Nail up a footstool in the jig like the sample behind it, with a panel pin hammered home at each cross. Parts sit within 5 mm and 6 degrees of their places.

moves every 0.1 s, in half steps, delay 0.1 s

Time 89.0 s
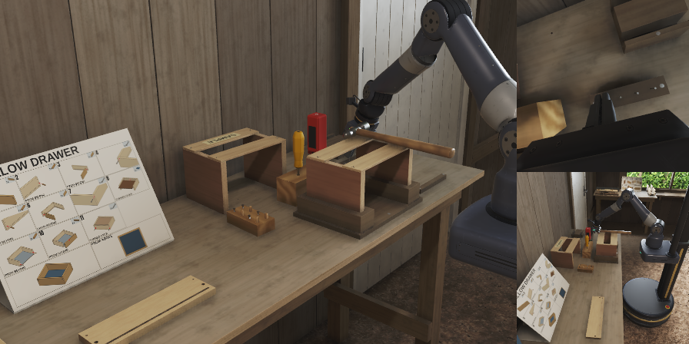C521 R565663708469590529568500573002e614552637

R505444489500488500500
R509434482499478497500
R511430472499468497500
R514432467499464497500
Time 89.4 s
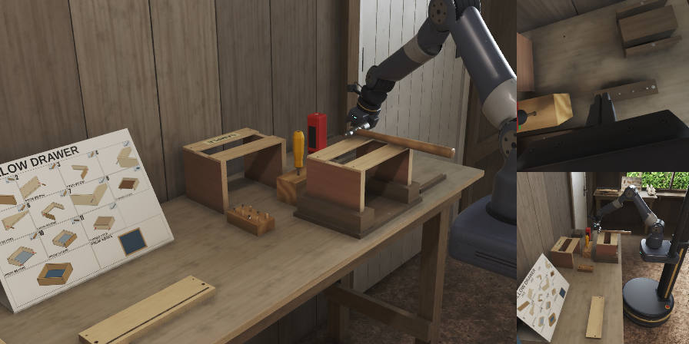C521 R565652705467591526561500579002e617546632

R514432467499462497500
R514430467497462496500
R513430468497462496500
R515432469499462497500
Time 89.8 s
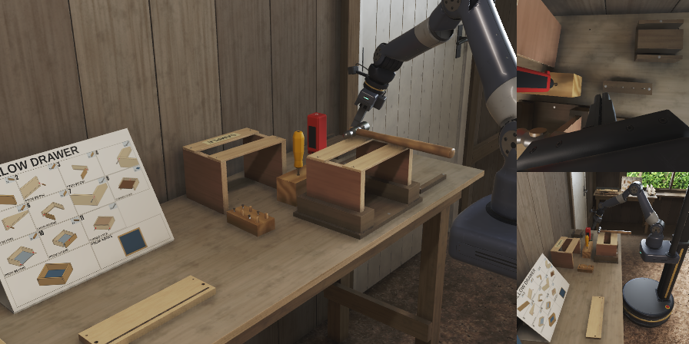C521 R568637698463592515537499593002e623538625

R515432467499464497500
R515432467497464496500
R516436466498462495500
R519444460500462496500
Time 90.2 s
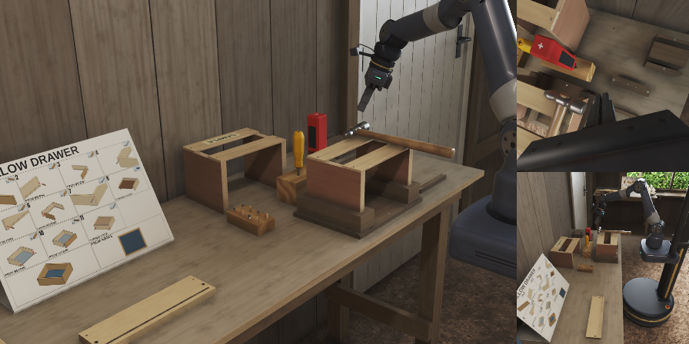C521 R571622692463593504509500600002e627533619

R521454455499464497500
R527474444499464497500
R531490435499464497500
R534498432500464496500
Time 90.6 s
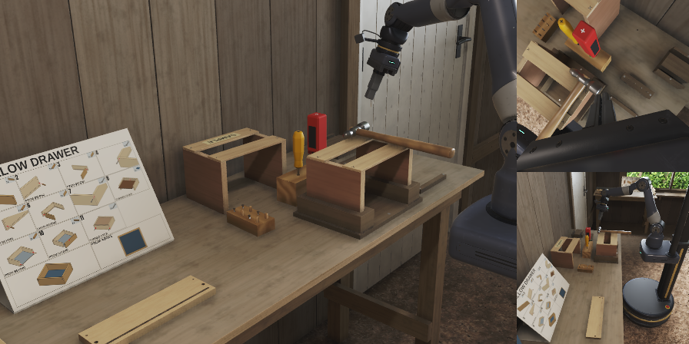C521 R576612682465594493481500598002e630529613

R535502430502462496500
R535508430502462496500
R535512430502462496500
R534516432499464497500
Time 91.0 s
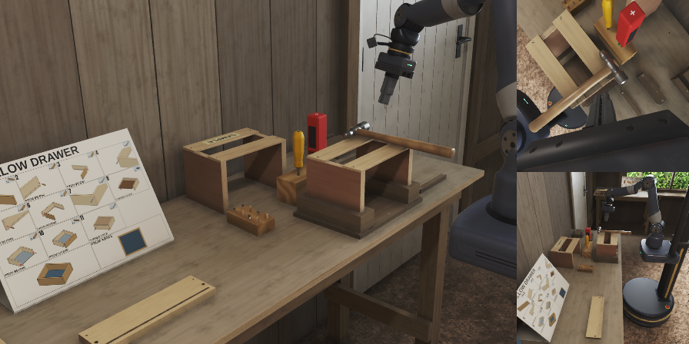C521 R584613667471595486454499589002e634525604

R534520434501464498500
R530530441502468496500
R526538450502474496500
R515542469501484498500
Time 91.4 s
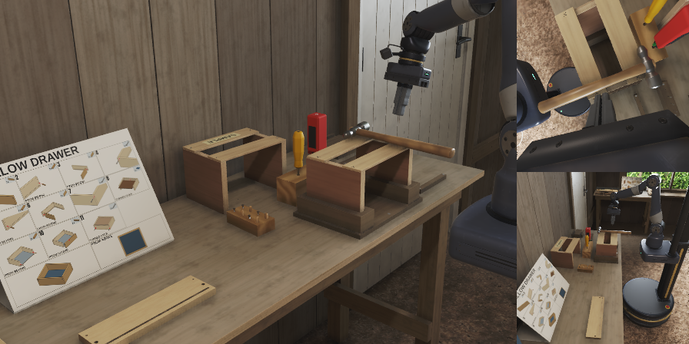C521 R591618653477595480432500574002e637522597

R503540488500494500500
R500526500
hold
hold
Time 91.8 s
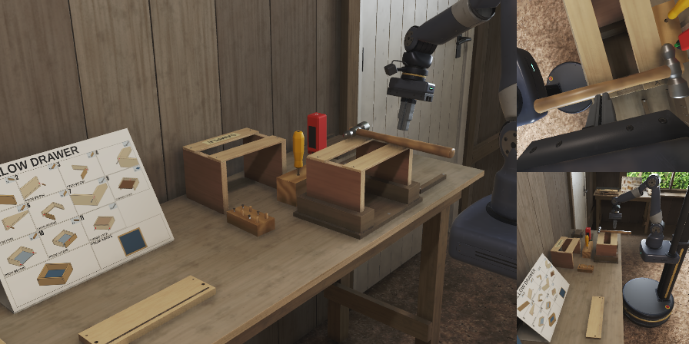C521 R592626649480595478427500568002e636523598

R501498498
hold
hold
hold
R499504497
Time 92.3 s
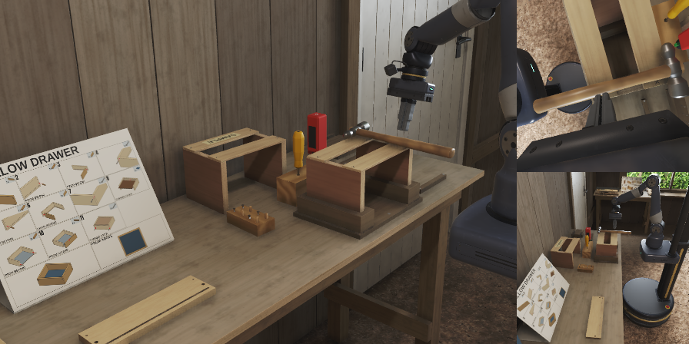C521 R592626649479595478427500568002e636523598

R495510496499500502500
R494512495
R494510495501500503500
R496506494
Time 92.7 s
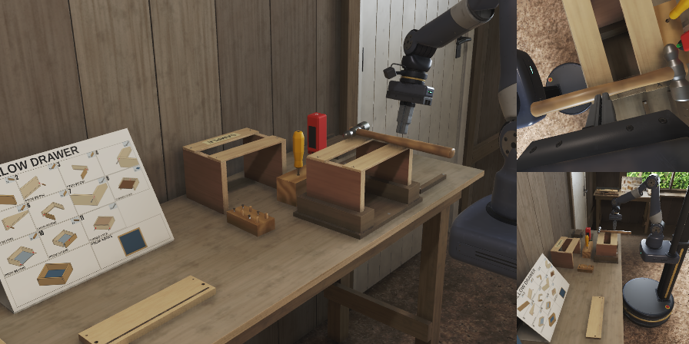C521 R591628648479595478427500568002e636523599

R498502495
R497502496
hold
hold
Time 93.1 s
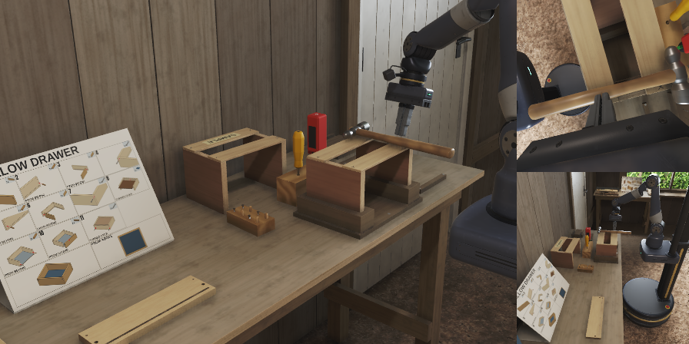C521 R590629647478595478427499568002e635523599

hold
hold
hold
R501498498
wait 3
R500502500
R500504500
hold
hold
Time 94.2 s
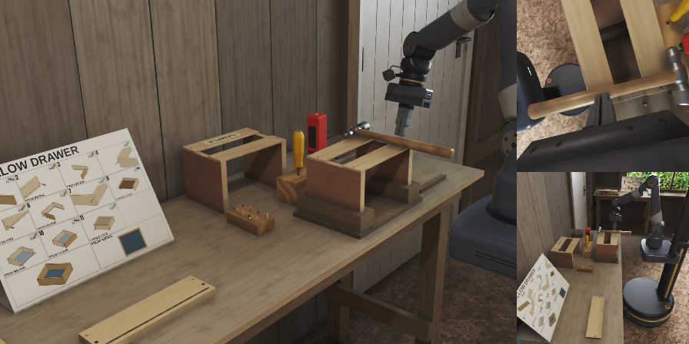C521 R590629647478595478427499568002e635523599

R501504498500500500510
R501504498500500500507
hold
hold
hold
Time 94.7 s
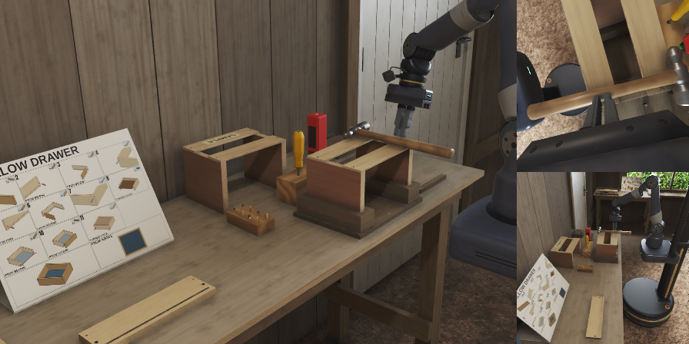C521 R590630647478595478427499568008e635523599

hold
R500488500
R500480500501500498500
R501484503509500491500
R501492507516500485500
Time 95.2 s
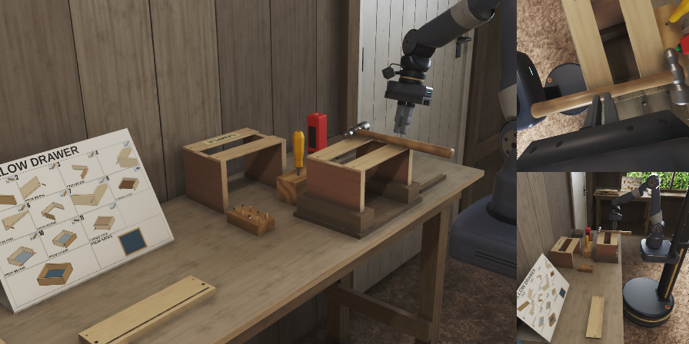C521 R590627647480596479427499568008e636523598

R501498507520500481500
R500500509521500479500
R501498507518500480500
R501498507517508484492
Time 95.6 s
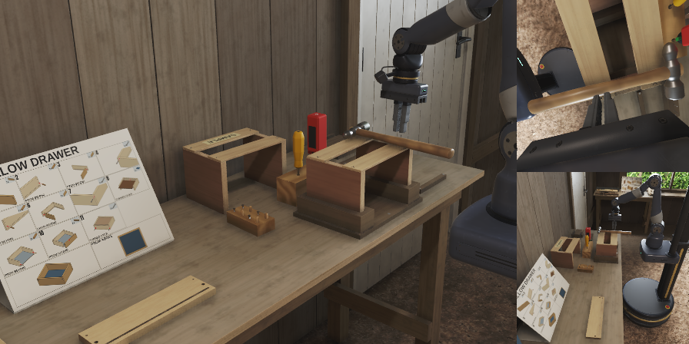C521 R590627648494600494427500568008e635522594

R500498504510544489500
R502500501502582496500
R503500499500600500500
R503500499500604500500
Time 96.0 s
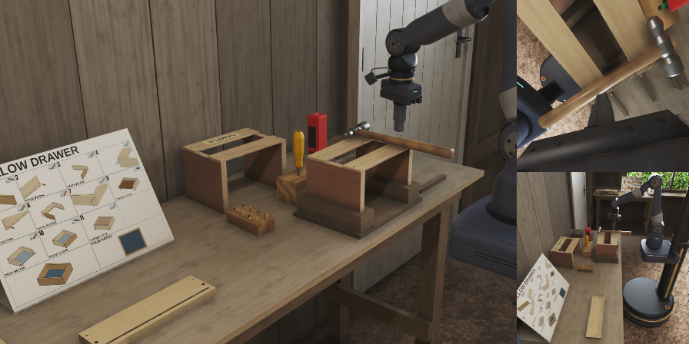C521 R590626649500600500461500592000e634522593

R500500500500602500500
R500500500500604500500
R500498500500604500500
R500498500499598502500
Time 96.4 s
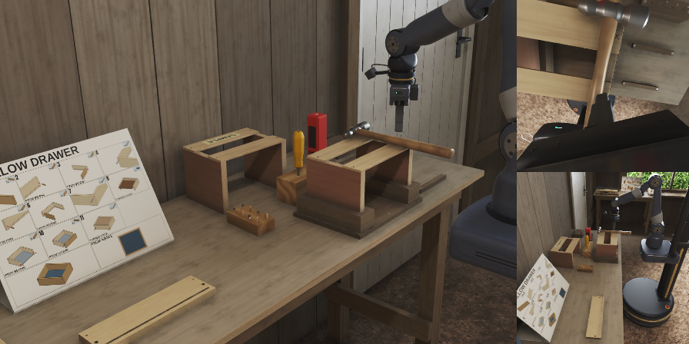C521 R590626649500600500537500593000e634522593

R502500501499560502500
R503500499500520500500
hold
hold
